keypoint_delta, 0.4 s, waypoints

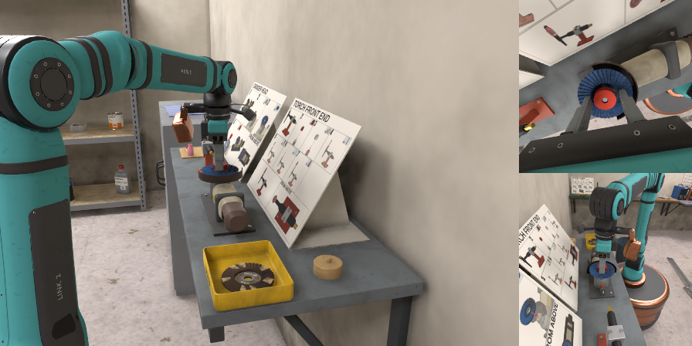R -106 329 1081, 0 100 0, 4 0 -100, 49. Camera 445, 0 31 95, 100 0 0

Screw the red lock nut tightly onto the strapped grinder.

R500500500448500473553500528
